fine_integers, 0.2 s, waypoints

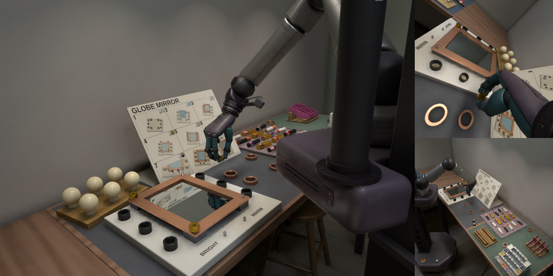R 443 206 90, 0 0 -100, -37 93 0, 16, tips 15 30 124, 24 60 125, 6 61 125, -10 43 56, -22 42 51. Base. Camera -401 446 436, 93 -22 -31, -25 -97 -6
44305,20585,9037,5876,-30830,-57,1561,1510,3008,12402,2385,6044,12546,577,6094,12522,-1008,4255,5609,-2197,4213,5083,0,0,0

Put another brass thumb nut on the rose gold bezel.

44175,27572,9759,9065,-30078,-23,62,1709,4808,11852,2189,5088,12242,576,5195,12123,-1019,4291,5598,-2161,4218,5065,-16,-3,6
